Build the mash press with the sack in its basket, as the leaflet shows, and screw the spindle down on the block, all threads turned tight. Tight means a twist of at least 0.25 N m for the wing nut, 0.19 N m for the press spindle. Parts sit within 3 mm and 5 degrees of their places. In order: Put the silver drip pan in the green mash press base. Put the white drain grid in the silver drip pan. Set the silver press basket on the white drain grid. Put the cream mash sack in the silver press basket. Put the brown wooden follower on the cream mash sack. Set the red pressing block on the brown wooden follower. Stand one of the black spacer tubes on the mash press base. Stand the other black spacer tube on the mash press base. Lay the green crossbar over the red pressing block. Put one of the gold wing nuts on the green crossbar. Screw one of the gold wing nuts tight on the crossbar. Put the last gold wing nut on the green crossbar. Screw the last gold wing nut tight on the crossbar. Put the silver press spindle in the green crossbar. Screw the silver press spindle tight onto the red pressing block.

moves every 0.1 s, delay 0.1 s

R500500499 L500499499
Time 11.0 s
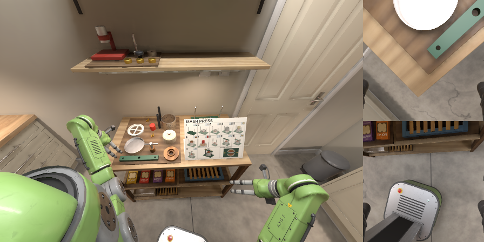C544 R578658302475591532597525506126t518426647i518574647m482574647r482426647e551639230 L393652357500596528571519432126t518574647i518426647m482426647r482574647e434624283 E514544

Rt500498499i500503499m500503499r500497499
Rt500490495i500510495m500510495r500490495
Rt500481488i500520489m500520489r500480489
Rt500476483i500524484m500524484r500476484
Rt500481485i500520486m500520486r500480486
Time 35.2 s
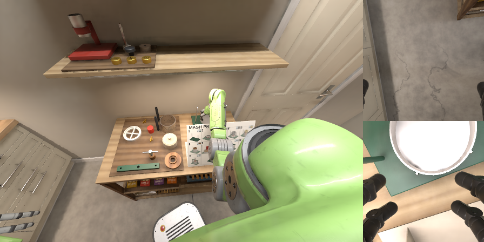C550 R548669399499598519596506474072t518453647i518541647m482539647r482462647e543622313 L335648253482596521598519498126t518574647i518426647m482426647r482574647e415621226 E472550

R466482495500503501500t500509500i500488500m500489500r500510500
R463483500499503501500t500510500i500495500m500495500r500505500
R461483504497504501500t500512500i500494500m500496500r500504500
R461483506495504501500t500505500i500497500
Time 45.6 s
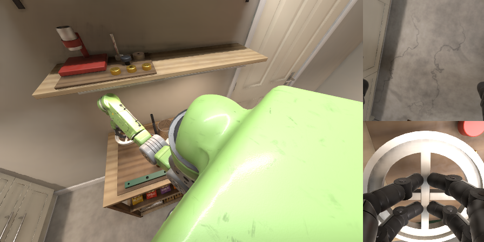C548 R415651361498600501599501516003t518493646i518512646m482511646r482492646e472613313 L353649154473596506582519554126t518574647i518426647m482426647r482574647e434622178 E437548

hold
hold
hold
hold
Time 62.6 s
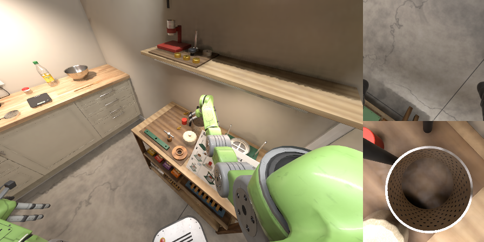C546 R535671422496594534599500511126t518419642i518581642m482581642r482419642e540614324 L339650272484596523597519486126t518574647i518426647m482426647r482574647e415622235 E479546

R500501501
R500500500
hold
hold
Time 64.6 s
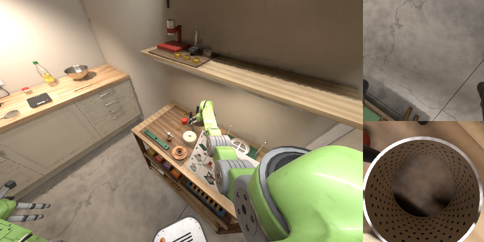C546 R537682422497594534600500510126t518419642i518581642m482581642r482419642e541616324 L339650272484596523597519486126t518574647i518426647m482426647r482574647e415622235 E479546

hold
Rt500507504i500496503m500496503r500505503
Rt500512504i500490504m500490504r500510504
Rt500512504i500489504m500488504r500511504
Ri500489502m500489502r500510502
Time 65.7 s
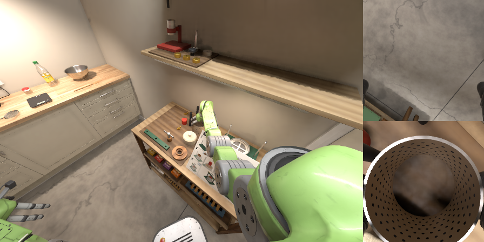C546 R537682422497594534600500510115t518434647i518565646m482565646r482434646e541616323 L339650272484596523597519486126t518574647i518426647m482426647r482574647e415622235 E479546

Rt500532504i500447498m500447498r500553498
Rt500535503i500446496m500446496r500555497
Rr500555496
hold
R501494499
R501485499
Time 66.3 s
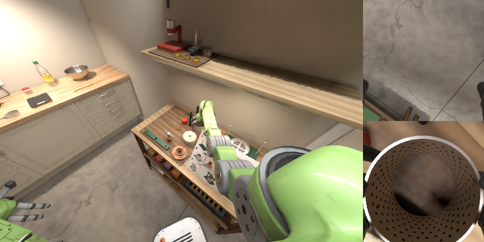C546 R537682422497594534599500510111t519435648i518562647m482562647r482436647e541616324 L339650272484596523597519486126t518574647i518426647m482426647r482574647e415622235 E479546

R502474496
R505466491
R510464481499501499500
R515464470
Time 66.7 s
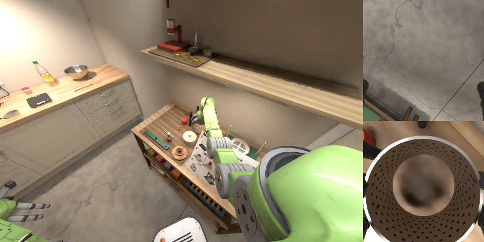C547 R538673420497594534600500510111t519435648i518562647m482562647r482436647e541617321 L339650272484596523597519486126t518574647i518426647m482426647r482574647e415622234 E479546

R513465462
R506463460500500500500
R497462461
R491463463
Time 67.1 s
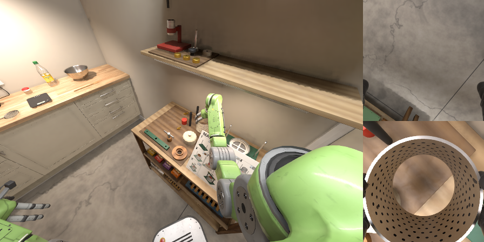C546 R543657406498594535600499509111t519435648i518562647m482562647r482436647e543621310 L339650272484596523597519486126t518574647i518426647m482426647r482574647e415622235 E479546

R489467468499500501500
R491473473
R495482481
R498492491
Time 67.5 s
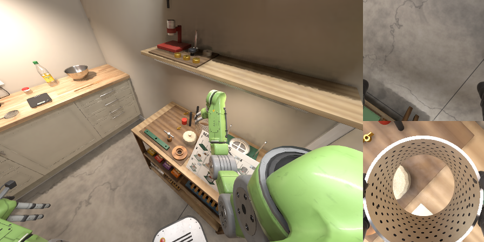C546 R539643392497594535600500509111t519435648i518562647m482562647r482436647e542621302 L339650272484596523597519486126t518574647i518426647m482426647r482574647e416622235 E479546

hold
hold
R501499499
hold
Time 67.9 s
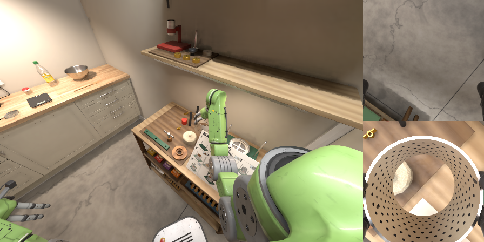C546 R538642390497594534600500509111t519435648i518562647m482562647r482436647e541621301 L339650272484596523597519486126t518574647i518426647m482426647r482574647e415622235 E479546

hold
hold
R501498498
hold
hold
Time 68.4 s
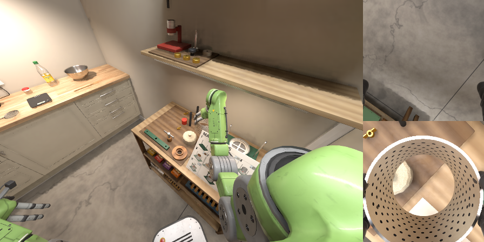C546 R538642390497594534600500509111t519435648i518562647m482562647r482436647e541621301 L339650272484596523597519486126t518574647i518426647m482426647r482574647e415622235 E479546

B500500499
B498502490
B494504474
B489507457
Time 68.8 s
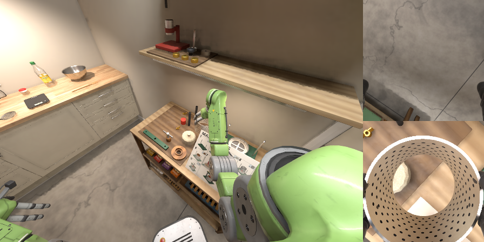C547 R538642389497594534600500509111t519435648i518562647m482562647r482436647e541621301 L339650272484596523597519486126t518574647i518426647m482426647r482574647e415622234 E479546

B487509445
B486510440
B487509443
B489508453
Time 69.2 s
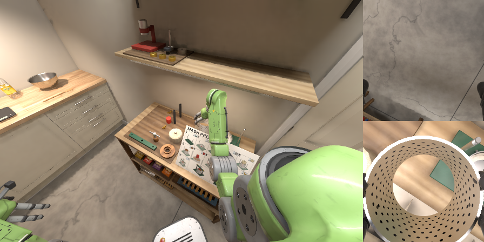C546 R538642389497594534600500509111t519435648i518562647m482562647r482436647e539621303 L339649272484596523597519486126t518574647i518426647m482426647r482574647e415622234 E479546

R499500501 B493505469
B497502487
hold
hold
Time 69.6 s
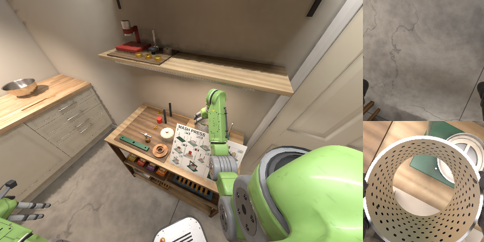C546 R538642390497594534600500509111t519435648i518562647m482562647r482436647e541621302 L339650273484596523597519486126t518574647i518426647m482426647r482574647e415622236 E479546

hold
Rt499533502i501447496m501446496r501555496
Ri501447496m501446496r501555496
Ri501447496m501446496r501555496
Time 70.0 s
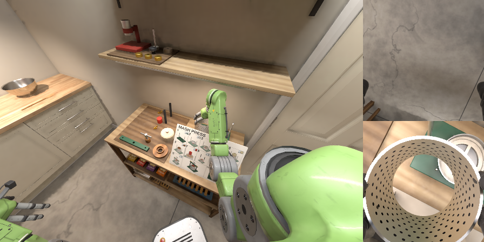C546 R538642389497594534600500509111t519435648i518562647m482562647r482436647e541621300 L339650272484596523597519486126t518574647i518426647m482426647r482574647e415622235 E479546

Ri501447496m501446496r501555496
Ri501447496m501446496r501555496
Ri501447496m501446496r501555496
R501499499500501500500i501447496m501446496r501555496
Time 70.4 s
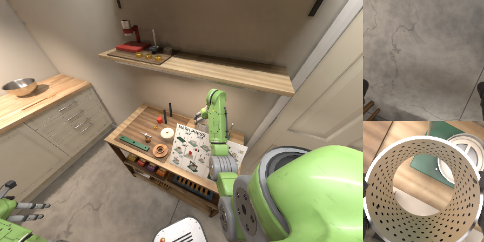C546 R538642390497594534600500509111t519435648i518562647m482562647r482436647e542621301 L339650272484596523597519486126t518574647i518426647m482426647r482574647e415622235 E479546

R505502502500504500500i501447496m501446496r501555496
R510507505500508501500i501447496m501446496r501555496
R520514505501510502500i501447496m501446496r501555496
R531519504502509502500i501447496m501446496r501555496
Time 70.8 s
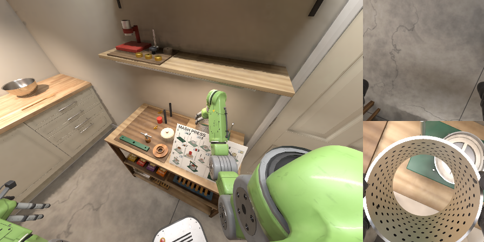C546 R541645392499594534600501501111t519435648i518562647m482562647r482436647e542621302 L339650272484596523597519486126t518574647i518426647m482426647r482574647e415622235 E479546

R541523501502508502500i501447496m501446496r501555496
R546524498502508503500i501447496m501446496r501555496
R541521500502508502500t499533502i501447496m501446496r501555496
R532516505502508501500i501447496m501446496r501555496
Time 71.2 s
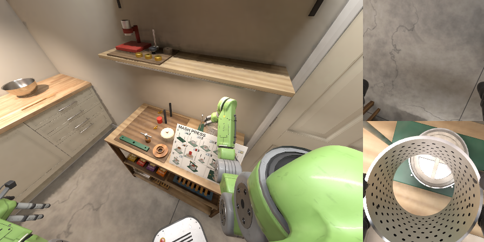C546 R559655392500593536599505488111t519435648i518562647m482562647r482436647e547626299 L339650272484596523597519486126t518574647i518426647m482426647r482574647e415622235 E479546

R518509513501507500500i501447496m501446496r501555496
R506505520500507499500i501447496m501446496r501555496
R496504527499507498500i501447496m501446496r501555496
R491506529498508497500i501447496m501446496r501555496
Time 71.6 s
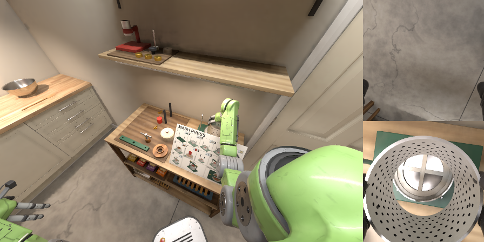C546 R565660400504593536597505477111t519436648i518562647m482562647r482436647e550626304 L339650272484596523597519486126t518574647i518426647m482426647r482574647e415622235 E479546

R493509521498507496500i501447496m501446496r501555496
R497512510499505497500i501447496m501446496r501555496
R499507503i501447496m501446496r501555496
Ri501447496m501446496r501555496
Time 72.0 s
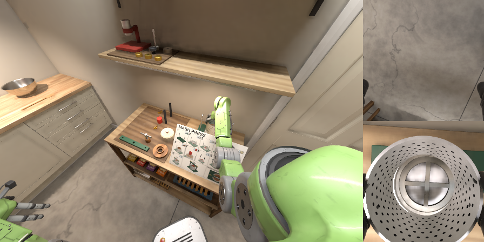C547 R564666407510594532595500468111t519435648i518562647m482562647r482436647e549622311 L339650272484596523597519486126t518574647i518426647m482426647r482574647e415622234 E479546

Ri501447496m501446496r501555496
Ri501447496m501446496r501555496
R500499499i502447496m501446496r501555496
Ri502447496m502446496r502555496
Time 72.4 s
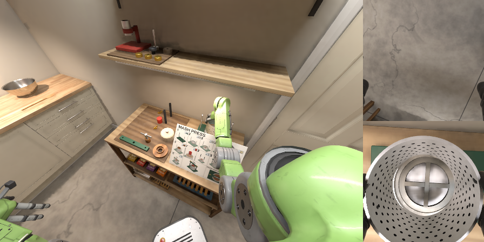C546 R564665408511594533595501468111t519435648i518562647m482562647r482436647e548622312 L339650272484596523597519486126t518574647i518426647m482426647r482574647e415622235 E479546

R500499500i502447496m502446496r502555496
R500499500i502447496m502446496r502555496
Ri502447496m502446496r502555496
Ri502447496m502446496r502555496
Ri502447496m502446496r502556496
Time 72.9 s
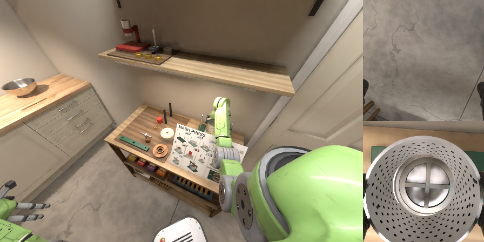C546 R564666408511594533595501468111t519435648i518562647m482562647r482436647e548622312 L339650272484596523597519486126t518574647i518426647m482426647r482574647e415622235 E479546

Ri502447496m502446496r502556496
R502501497i502447496m502446496r502556496
R505506495499501500500i502447496m502446496r502555496
R505509494i502447496m502446496r502555496
R503508496500500500500i502447496m502446496r502555496
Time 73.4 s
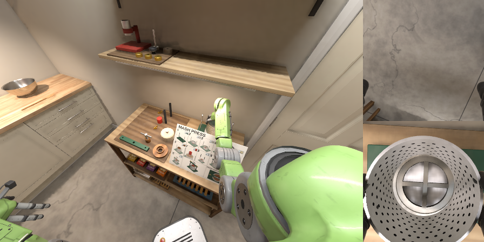C546 R565668407511594532594500467111t519436648i518562647m482562647r482436647e549623312 L339650272484596523597519486126t518574647i518426647m482426647r482574647e415622235 E479546

R501505498i502447496m502446496r502556496
R500502499i502447496m502446496r502556496
Ri502447496m502446496r502556496
Ri502447496m502446496r502556496
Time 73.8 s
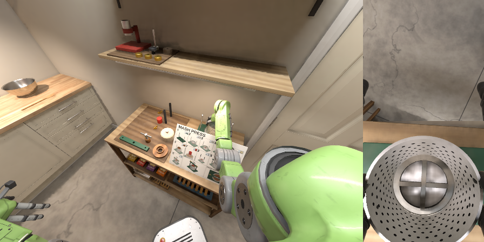C546 R565671407511594532595500467111t519436648i518562647m482562647r482436647e549624311 L339650272484596523597519486126t518574647i518426647m482426647r482574647e415622235 E479546

Ri502447496m502446496r502556496
Ri502447496m502446496r502556496
Ri502447496m502446496r502556496
Rt499532502i502447496m502446496r502556496
Ri502447496m502446496r502556496
R500498498i502447496m502446496r502556496
Ri502447496m502446496r502556496
Ri502447496m502446496r502556496
Ri502447496m502446496r502556496
Ri502447496m502446496r502556496
R501498499i502447496m502446496r502556496
Ri502447496m502446496r502556496
R501499498i502447496m502446496r502556496
R501501498i502447496m502446496r502556496
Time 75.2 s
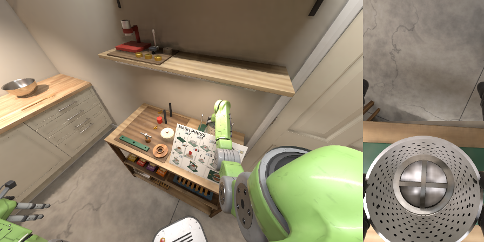C546 R565671407511594532595500468111t519435648i518562647m482562647r482436647e549624311 L339650272484596523597519486126t518574647i518426647m482426647r482574647e415622235 E479546

R500501499i502447496m502446496r502556496
R500502499i502447496m502446496r502556496
R500504499i502447496m502446496r502556496
R500506498i502447496m502446496r502556496
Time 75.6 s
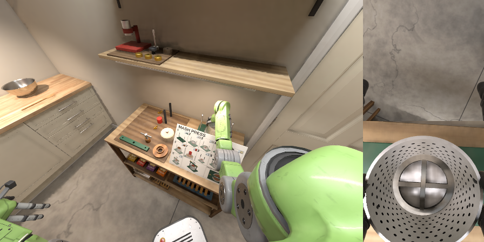C546 R565672407511594532595500467111t519435648i518562647m482562647r482436647e549624311 L339650272484596523597519486126t518574647i518426647m482426647r482574647e415622235 E479546

R500506498i502447496m502446496r502556496
R500505498i502447496m502446496r502556496
R500504499i502447496m502446496r502556496
Ri502447496m502446496r502556496
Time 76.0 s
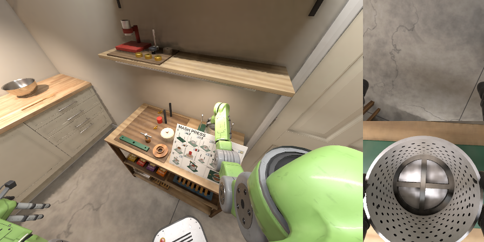C546 R565675406511594532595500468111t519435648i518562647m482562647r482436647e549625310 L339650272484596523597519486126t518574647i518426647m482426647r482574647e415622235 E479546

Ri502447496m502446496r502556496
Ri502447496m502446496r502556496
Ri502447496m502446496r502556496
R501499499t499524503i501459500m501459500r501543500
Rt500508501i500486502m500486502r500514502
R500499498t500499500i500501500m500501500r500499500
Rt500499500i500501500m500501500r500499500
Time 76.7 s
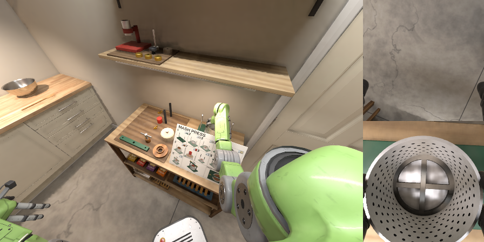C546 R565676407511594532595500467113t519434648i518563647m482563647r482435647e549625310 L339650272484596523597519486126t518574647i518426647m482426647r482574647e415622235 E479546

Rt500499500i500501500m500502500r500499500
Rt500499501i500501501m500501501r500498501
Rt500495500i500505500m500506500r500495500
Rt500491498i500511499m500509499r500491499
Rt500493498i500509499r500493499
Rt500497499i500505499
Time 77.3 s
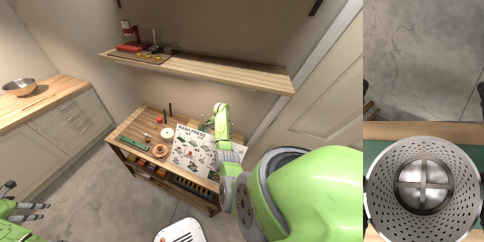C546 R565676407511594532595500468126t519428647i518571647m482571647r482429647e549625310 L339650272484596523597519486126t518574647i518426647m482426647r482574647e415622235 E479546

hold
Rm500501500
R501498499
R501491499
R500483499
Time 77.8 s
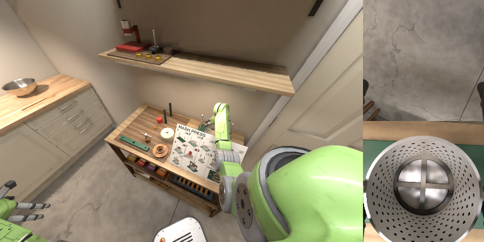C546 R565675407511594532595500468126t519425646i518575646m482576646r482424646e549625310 L339650272484596523597519486126t518574647i518426647m482426647r482574647e415622235 E479546

R500475499
R500472499
R501481499
R500493499
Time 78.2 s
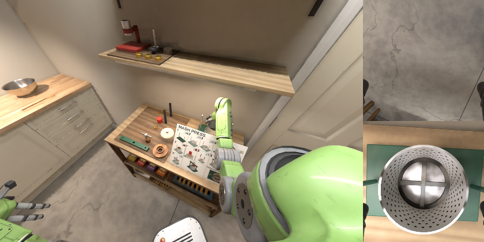C546 R565665407511594532595500468126t519425646i518576646m482576646r482424646e549623311 L339650272484596523597519486126t518574647i518426647m482426647r482574647e415622235 E479546

R501499500500500500500
hold
hold
R496495497503509504500t500504501i500496501m500495501r500504501
